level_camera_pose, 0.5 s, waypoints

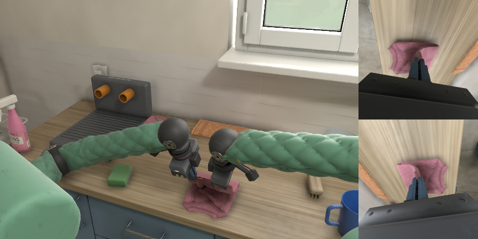R 123 653 800, 6 92 39, -38 38 -84, 4. L 29 649 842, 25 92 30, 38 -38 84, 4. Camera 744, -1 47 88, 100 2 0
R531663450506592539462538416004 L507662460525592530538462584004

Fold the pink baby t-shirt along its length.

R531663450504593536468536412000 L507662461527593527553463576000
